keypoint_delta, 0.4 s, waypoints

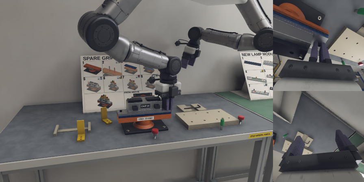R 290 183 1158, -18 97 13, 58 0 82, 94. L 130 303 806, 0 100 0, 89 0 45, 9. Base. Camera 392, 0 28 96, 100 0 0

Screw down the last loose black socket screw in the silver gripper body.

R500500499501500500501500500 L502500499511500509488500489
